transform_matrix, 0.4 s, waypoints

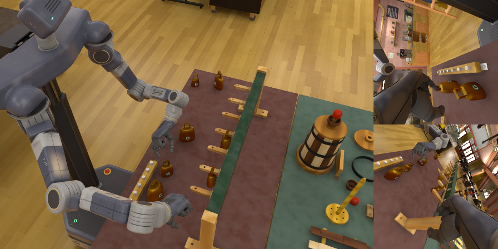R 638 -298 311, 34 1 -94, -3 100 0, 18, tips 15 24 125, 15 70 125, 6 43 74, -10 40 66, -22 39 60. L 439 24 162, 44 -47 -76, 73 69 0, 26, tips 15 -19 124, 15 -76 126, 6 -43 74, -10 -40 66, -21 -39 59. Base. Camera 815 -703 1256, -24 62 -75, 93 36 0
right matrix: -0.941 -0.034 0.336 0.638 -0.032 0.999 0.011 -0.298 -0.336 -0.001 -0.942 0.311; gripper: 0.018; thumb: 0.015 0.024 0.125; index: 0.015 0.070 0.125; middle: 0.006 0.043 0.074; ring: -0.010 0.040 0.066; little: -0.022 0.039 0.060
left matrix: -0.524 0.728 0.442 0.439 0.556 0.686 -0.470 0.024 -0.645 -0.001 -0.764 0.162; gripper: 0.026; thumb: 0.015 -0.019 0.124; index: 0.015 -0.076 0.126; middle: 0.006 -0.043 0.074; ring: -0.010 -0.040 0.066; little: -0.021 -0.039 0.059
base: 0.000 0.000 0.000

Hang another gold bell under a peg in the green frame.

right matrix: -0.941 -0.034 0.336 0.638 -0.033 0.999 0.010 -0.298 -0.336 -0.002 -0.942 0.311; thumb: 0.016 0.023 0.125; middle: 0.006 0.044 0.074; ring: -0.010 0.040 0.065; little: -0.021 0.039 0.059
left matrix: -0.526 0.727 0.441 0.440 0.556 0.687 -0.468 0.023 -0.643 -0.001 -0.766 0.114; thumb: 0.015 -0.018 0.124; middle: 0.006 -0.044 0.074
